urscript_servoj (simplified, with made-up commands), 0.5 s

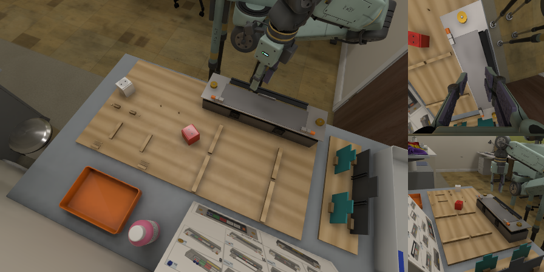R joints -82 111 47 122 47 111 61, 502 62 193, 0 -1 -100, -89 46 0, 36. Torso joints 600. Base. Camera 920 -17 624, -42 -7 -90, -24 97 4
servoj([-1.4251, 1.9295, 0.8215, 2.1212, 0.8212, 1.9348, 1.0583])
rq_move(178)
set_torso([0.600])
set_base([0.000, 0.000, 0.0000])

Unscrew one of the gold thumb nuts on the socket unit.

servoj([-1.6914, 1.9378, 0.9765, 2.0093, 0.9575, 1.8995, 0.8412])
set_base([0.000, 0.000, 0.0001])
